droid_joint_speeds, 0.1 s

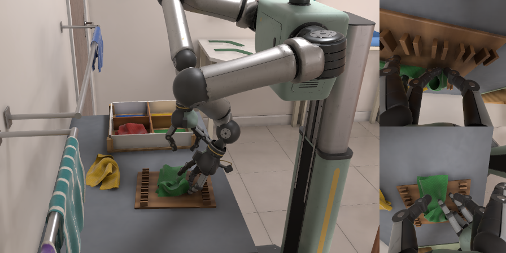R joints 106 10 -127 118 -52 -2 19, 387 -45 108, 0 1 -100, -99 11 0, 44, tips 0 -32 145, 23 101 131, 0 30 146, -23 103 129. L joints 82 8 -131 123 -74 -56 123, 383 93 28, 49 1 -87, -3 100 0, 1, tips 0 10 146, 23 -86 141, 0 -8 148, -23 -81 144. Torso joints 802. Base. Camera 571 1188 800, -15 -89 -44, -99 15 3

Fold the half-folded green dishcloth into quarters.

[0.00, 0.00, 0.00, 0.00, 0.00, 0.00, 0.00, 0.65, 0.000, 0.000, 0.000, 0.000, 0.000, 0.000, 0.000, 0.000, 0.000, 0.000, 0.000, 0.000, 0.08, 0.14, 0.01, 0.09, 0.19, 0.01, -0.26, 1.00, 0.000, 0.000, 0.000, 0.000, 0.000, 0.000, 0.000, 0.000, 0.000, 0.000, 0.015, 0.006, 0.001, 0.000, 0.000, 0.00]
